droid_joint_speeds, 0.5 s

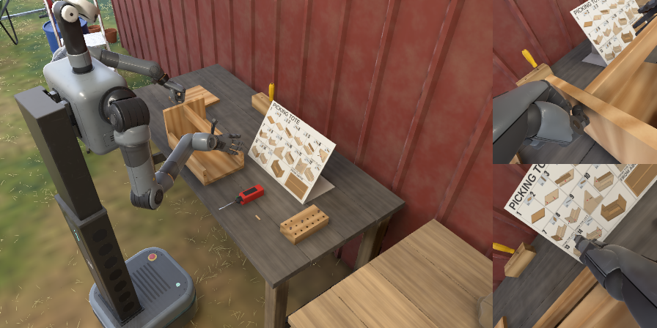R joints -11 12 -29 107 -3 -38 120, 538 -71 974, 50 81 -31, 59 -58 -56, 28, tips 58 103 74, 33 143 96, 6 153 102, -22 145 97. L joints 34 73 -57 99 95 -33 -10, 550 272 969, -15 -20 -97, -83 56 1, 0, tips 37 -63 103, 25 -43 64, 6 -40 65, -13 -37 59. Torso joints 835. Base. Camera -360 -1198 2048, 51 55 -66, 72 -69 -1

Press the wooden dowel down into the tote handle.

[0.06, -0.01, -0.08, -0.06, -0.12, -0.01, 0.14, 0.70, 0.000, 0.000, 0.000, 0.000, 0.000, 0.000, 0.000, 0.000, 0.000, 0.000, 0.000, 0.000, 0.02, -0.02, -0.05, 0.06, -0.14, 0.04, 0.16, 1.00, 0.000, -0.002, -0.002, 0.000, 0.000, 0.000, 0.000, 0.000, 0.000, 0.000, 0.000, 0.000, 0.000, 0.000, 0.000, 0.002]
